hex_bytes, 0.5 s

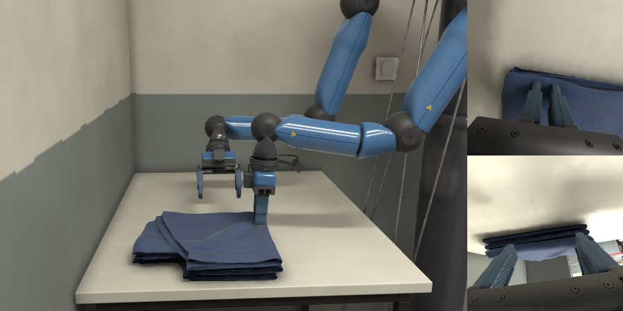R -36 389 1241, 6 69 -72, 100 0 8, 94. L 67 406 1091, -5 100 -1, 8 0 -100, 16. Base. Camera 466, 0 22 97, 100 -1 0

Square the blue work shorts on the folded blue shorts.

80080080080080080000080A800853800800800D46800800800
